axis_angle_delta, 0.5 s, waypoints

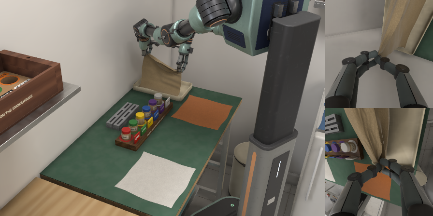R 582 -26 148, -12 35 -93, 46 -81 -36, 0, tips 0 -1 144, 12 10 146, -12 12 144. L 738 82 215, 41 -39 -82, -44 71 -55, 0, tips 0 -1 143, 12 -10 145, -12 -11 145. Base. Camera -906 1147 1106, 69 -49 -54, -57 -82 2

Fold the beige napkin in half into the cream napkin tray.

right position: 0.0 -0.1 -0.3; rotation: -0.76 -0.47 0.44 0.4; thumb: 0.0 1.7 -1.0; index: 0.0 -1.6 -0.7; middle: 0.0 -0.9 -0.4
left position: 0.1 -0.1 -0.2; rotation: -0.79 -0.41 0.46 0.3; thumb: 0.0 -1.5 -0.9; index: 0.0 1.1 -0.5; middle: 0.0 1.4 -0.6
base: 0.0 0.0 0.0
